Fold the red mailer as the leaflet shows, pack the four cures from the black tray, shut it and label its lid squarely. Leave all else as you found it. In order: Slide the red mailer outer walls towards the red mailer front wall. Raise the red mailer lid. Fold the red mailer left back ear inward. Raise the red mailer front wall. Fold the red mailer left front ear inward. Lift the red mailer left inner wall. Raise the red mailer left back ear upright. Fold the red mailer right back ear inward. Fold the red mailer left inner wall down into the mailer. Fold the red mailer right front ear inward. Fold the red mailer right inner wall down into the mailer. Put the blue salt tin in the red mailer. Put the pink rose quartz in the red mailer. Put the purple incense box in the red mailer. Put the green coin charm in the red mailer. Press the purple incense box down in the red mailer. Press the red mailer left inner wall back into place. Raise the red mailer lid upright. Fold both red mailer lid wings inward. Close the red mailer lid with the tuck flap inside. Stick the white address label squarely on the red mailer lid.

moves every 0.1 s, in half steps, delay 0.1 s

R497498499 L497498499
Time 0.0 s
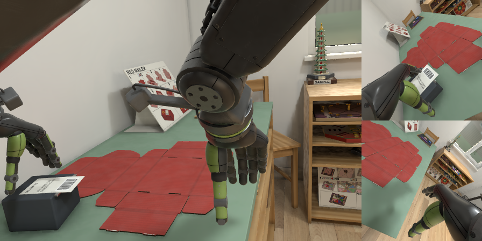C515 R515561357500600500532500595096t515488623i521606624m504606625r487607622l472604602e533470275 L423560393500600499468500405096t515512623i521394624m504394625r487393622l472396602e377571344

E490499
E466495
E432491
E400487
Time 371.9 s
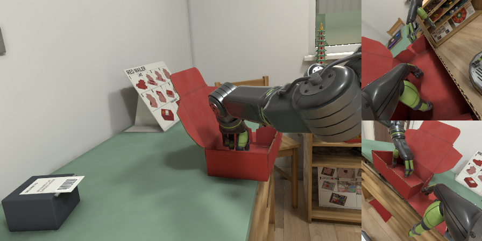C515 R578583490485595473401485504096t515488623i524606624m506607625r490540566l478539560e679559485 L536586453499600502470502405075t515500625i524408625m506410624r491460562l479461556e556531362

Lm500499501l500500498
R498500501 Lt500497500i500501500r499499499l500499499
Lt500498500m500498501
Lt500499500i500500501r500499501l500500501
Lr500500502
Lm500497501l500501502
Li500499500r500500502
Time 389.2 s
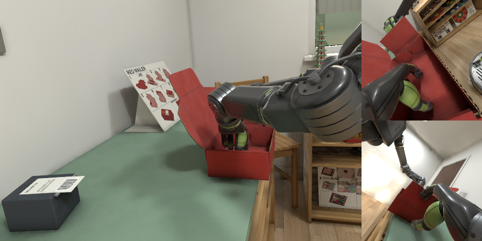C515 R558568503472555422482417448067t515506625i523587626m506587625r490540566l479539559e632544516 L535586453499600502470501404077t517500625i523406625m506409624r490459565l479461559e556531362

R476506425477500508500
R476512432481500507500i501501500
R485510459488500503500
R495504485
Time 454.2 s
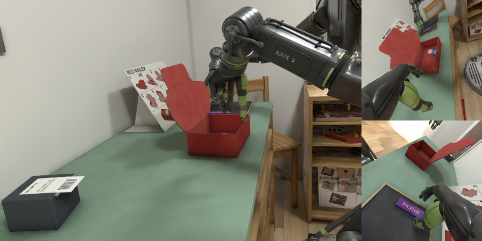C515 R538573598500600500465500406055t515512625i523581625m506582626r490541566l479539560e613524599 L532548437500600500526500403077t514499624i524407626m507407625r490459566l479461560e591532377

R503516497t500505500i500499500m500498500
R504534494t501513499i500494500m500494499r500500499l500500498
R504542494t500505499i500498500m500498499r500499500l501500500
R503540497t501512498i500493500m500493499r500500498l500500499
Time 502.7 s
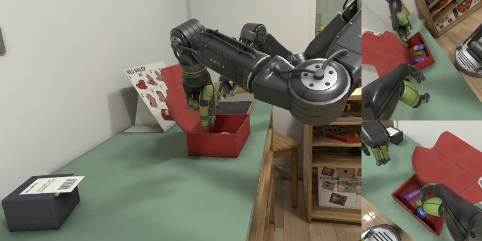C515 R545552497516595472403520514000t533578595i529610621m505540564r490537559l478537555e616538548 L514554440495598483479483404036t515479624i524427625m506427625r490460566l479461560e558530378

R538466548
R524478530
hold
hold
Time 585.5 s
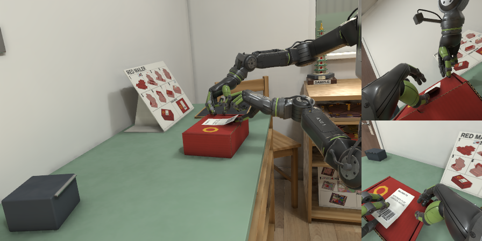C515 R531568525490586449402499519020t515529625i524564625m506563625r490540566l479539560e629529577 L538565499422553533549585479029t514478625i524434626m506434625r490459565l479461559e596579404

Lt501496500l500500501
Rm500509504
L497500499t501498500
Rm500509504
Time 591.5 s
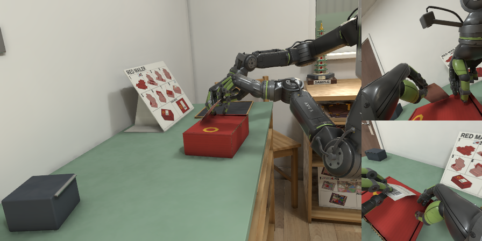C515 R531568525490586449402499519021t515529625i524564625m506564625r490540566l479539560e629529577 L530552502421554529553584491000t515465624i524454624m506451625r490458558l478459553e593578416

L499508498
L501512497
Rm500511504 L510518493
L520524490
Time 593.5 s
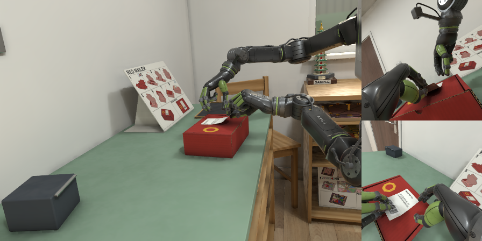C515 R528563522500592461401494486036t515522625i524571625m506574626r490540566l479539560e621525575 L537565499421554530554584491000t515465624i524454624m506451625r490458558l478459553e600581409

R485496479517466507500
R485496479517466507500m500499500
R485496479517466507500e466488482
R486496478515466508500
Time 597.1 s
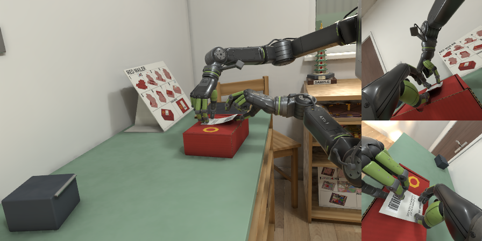C515 R520569509499600499441499419034t515522624i524570625m506571625r490540566l479539560e601524559 L542564497421554530554584491024t515473624i524434626m506434625r490460566l479461560e602581407

Ri501505501 L558506473e528504472
L549528477e527504470
L535550484
Rt500500501 L511562495
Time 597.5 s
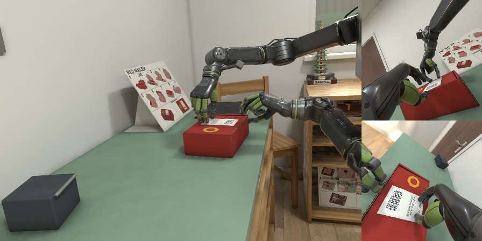C515 R520569509499600500441499419034t515522624i524571625m506571625r490540566l479539560e601524559 L551570493421554529554584491024t515473624i524434626m506434625r490460566l479461560e608582401

L494562501
L490538503
Ri500505501 L496512500
Li500498500
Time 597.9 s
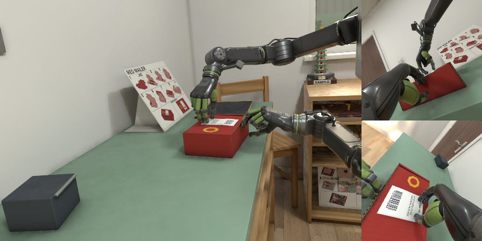C515 R520569509499600500441499419034t515522625i524571626m506572626r490540566l479539560e601524559 L550579494421553529553584491023t515473624i524435625m506434625r490460566l479461560e608582400

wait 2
L496498502i500498500
R504510498 L495498503
R509510495t500500499 L494500501i500497501
R516510492 Li500496501
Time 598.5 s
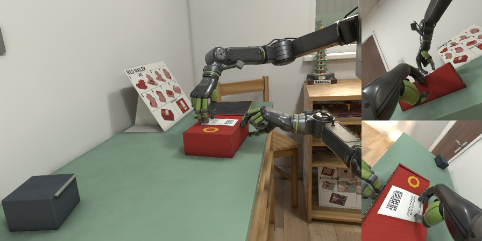C515 R520569509499600500441499419034t515522624i523572626m506571626r490540566l479539560e601524559 L550579494421553529553584491022t515473624i523436624m506434625r490460566l479461560e607582401

R520512490i501504500 Li500495501
R520512492m500501500
R515512494t500500501i501501500m500501500 Li501494502m500499501
Ri501499500
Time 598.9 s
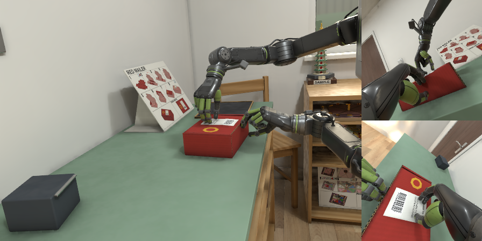C515 R523569507498600500441499419036t515522624i524575626m506571625r490540566l479539560e603525561 L550579494421553530553584491023t515473624i523436624m506434625r490460566l479461560e607582401

Li501494502
Rt500503499i500497499m500499500 Li501493502
R506510499t501507498i499495499m500497499r500500498l500500498
R519510493t501507499m500497500r500500497l501500497e506498508 Lm500499500
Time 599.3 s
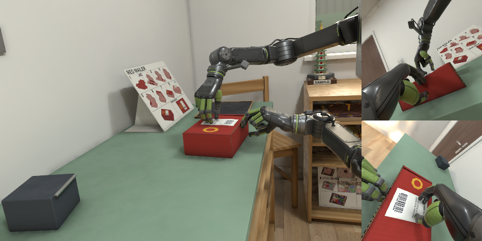C515 R524569507499600500441499419032t515525624i524573625m506570624r490540565l479539559e603525561 L550579494421553530553584491023t515473624i523435625m506433626r490460566l479461560e607582401

R534510487e514498515 Li501493501
R541510483r500500497l501500497 Li501492501m500500499
R541508483501500497500t500493501i501501501m500504501r500500502l500500502 Lm500501500
R543508483m501505501r500500502
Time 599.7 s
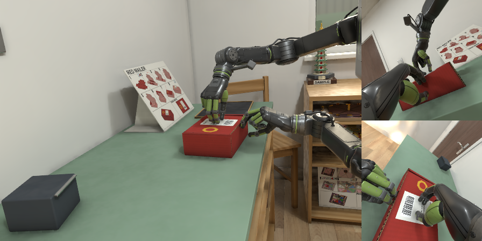C515 R531570504499600500441499419026t515528624i523570625m506568624r490540562l479539557e606525564 L550579494421554530553584491024t515473624i524434625m506433625r490460566l479461560e607582401

R542508481t500493501i501502501m501505501
R542508481i501502501m501504501r500500502
R540502482t500499500l500500501 L501498497
R526470489m500502501 L520494490
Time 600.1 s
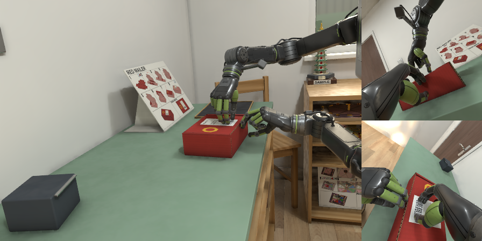C515 R539570501499600500441500419036t515522624i524572626m507573625r490540566l479539559e610525567 L550579494421554529554584491024t515472624i524433625m506434626r490460566l479461560e608582401

R511438495 L537490481
R503444496m500499500 L532492484i500502500
R504476498i500499499m500498499 L514496493i499505499
Li499505499
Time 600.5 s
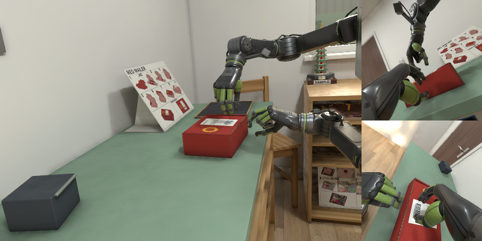C515 R540561500500600500441500419036t515522624i524572626m507573625r490540566l479539560e609521568 L555578491421554529554584491025t515473624i524431626m506434626r490460566l479461560e611582398

hold
hold
Li500501500
L504496498
hold
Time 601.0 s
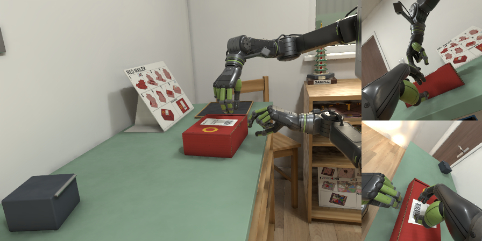C515 R540561500500600500441500419035t515522624i524571625m507572625r490540566l479539560e609521568 L555578492421554529554584491024t515473624i523433625m506434626r490460566l479461560e611582398

L504498498
hold
hold
hold
R507480505497512504500t500487500i500513500m500512500 L485486463498504496500t500512500i500488500m500488500e483494457
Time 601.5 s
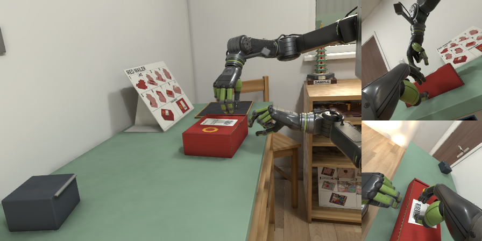C515 R540561500500600500441500420036t515522624i524572625m507573625r490540566l479539560e609521568 L555578491421554530554584490025t515473624i524433625m506433626r490460566l479461560e611582398

R514464515495524507500t500477500i500523500m500522500e530482527 L469472426495510494500t500524500i500477500m500480500e468484415
R519458524494530510500 L461466410492512493500t500525500i500475500m500475500e461474398
R524462528496530509500 L458468414492512493500t500517500e460466401
R526464538496530509500 L451466417494512492500e454454402
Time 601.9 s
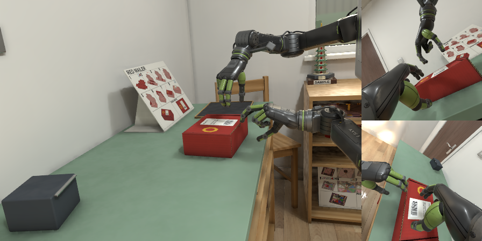C515 R544552506493600497425493435079t515500624i524594625m507594625r490540566l479539560e618518575 L547571473427560533557580481078t515500625i524407626m506407626r490460566l479461560e604577379

R531468547494530510500 L448466421494512492500e448442403
R537472555493530508500 L444466425492512493500e444430408
R541476562495530507500 L440466427492512493500e443420410
R545480569496530509500 L436464432492512493500e445406416
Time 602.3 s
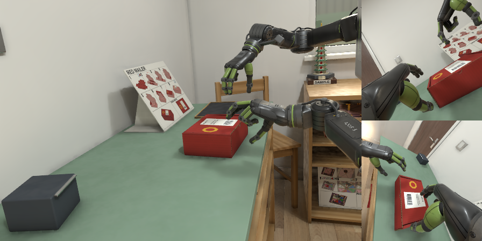C515 R550547517486599495414486451080t515499624i524594625m507594625r490540566l479539560e633515582 L536565459433565536559576472080t515501625i524406626m506406626r490460566l479461560e592562359

R550482575496530509500 L433466435492512493500e449396423
R555486582493528508500 L429466440492512493500e456390432
R556490588493528508500 L431470448492512493500e468398447
R557494590495526507500 L455478469e483438471
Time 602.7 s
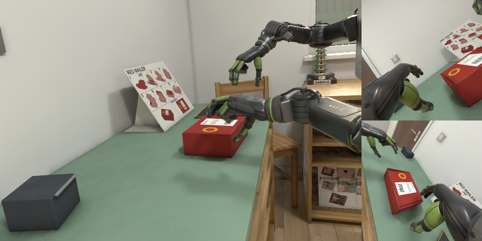C515 R562544537477597495406477474080t515499624i524594625m507594625r490540566l479539560e657511586 L520557446441571538559570461080t515501625i524406626m506406626r490460566l479461560e582540344

R554496583496524506500 L485490488
R534498552497514504500
R512498519
hold
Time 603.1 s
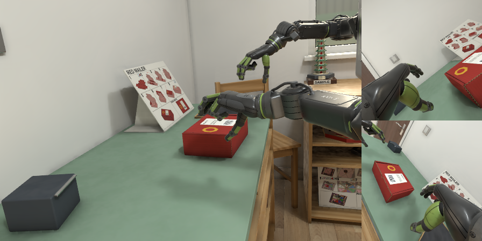C515 R568544547475597495405474483080t515499624i524594625m507594625r490540566l479539560e672507585 L520557445441571538560570461080t515501625i524406626m506406626r490460566l479461560e582537343

hold
hold
L500500500
hold
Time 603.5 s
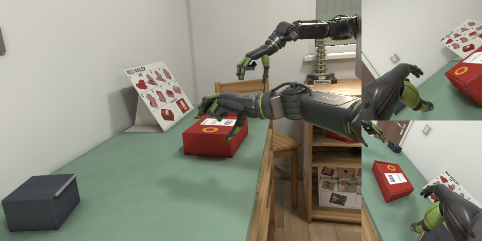C515 R568544546475597495405474482080t515499624i524594625m507594625r490540566l479539560e672507585 L519557445441571538560570461080t515501625i524406626m506406626r490460566l479461560e582537343

R500500500
hold
hold
R500498500
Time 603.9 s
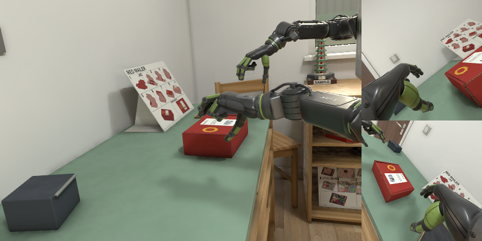C515 R568544547475597495405474482080t515499624i524594625m507594625r490540566l479539560e672507585 L519557445441571538560570461080t515501625i524406626m506406626r490460566l479461560e582537343

hold
hold
hold
hold
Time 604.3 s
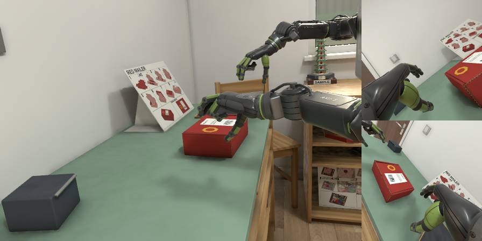C515 R568544547475597495405474482080t515499624i524594625m507594625r490540566l479539560e672507585 L519557445441571538560570461080t515501625i524406626m506406626r490460566l479461560e582537343

done
